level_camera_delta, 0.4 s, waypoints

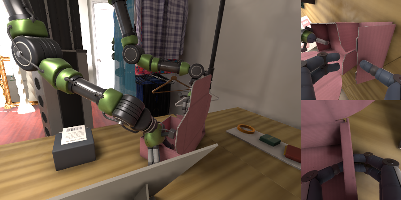R 72 366 391, 39 88 -29, -58 -1 -81, 4, tips 0 -10 128, 12 11 130, -12 11 131. L 195 295 643, -33 69 -64, 48 71 52, 38, tips 0 26 129, 12 -29 131, -12 -29 131. Base. Camera 1174, 1 32 95, 100 -4 0

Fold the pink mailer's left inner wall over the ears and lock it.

R500508500498499497496t500512492i500490494m500489494 L495525491494501504509t500509503i500500500m500500500 B500500500
